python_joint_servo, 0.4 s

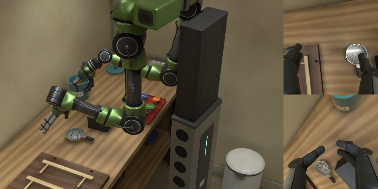R joints -24 4 103 28 -56 133, 551 39 163, 32 15 -94, -43 -86 -28, 27, tips 0 -22 145, 12 21 146, -12 22 147. L joints 28 -8 119 42 -106 65, 453 324 162, 41 10 -91, -1 -99 -11, 126, tips 0 75 145, 12 -74 147, -12 -74 147. Torso joints 778. Base. Camera -780 1343 1355, 49 -68 -56, -81 -58 0
right.servo_j([-0.423, 0.072, 1.794, 0.497, -0.977, 2.317])
right.gripper.move(0.027)
right.move_thumb(0.000, -0.022, 0.145)
right.move_index(0.012, 0.021, 0.146)
right.move_middle(-0.012, 0.022, 0.147)
left.servo_j([0.493, -0.136, 2.079, 0.731, -1.852, 1.138])
left.gripper.move(0.126)
left.move_thumb(0.000, 0.075, 0.145)
left.move_index(0.012, -0.074, 0.147)
left.move_middle(-0.012, -0.074, 0.147)
torso.move(0.778)
base.move(0.000, 0.000, 0.000)

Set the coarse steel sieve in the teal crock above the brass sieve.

right.servo_j([-0.592, -0.022, 1.882, 0.584, -0.984, 2.186])
right.move_thumb(0.000, -0.022, 0.146)
right.move_index(0.012, 0.021, 0.147)
left.servo_j([0.668, 0.068, 1.878, 0.675, -1.914, 1.098])
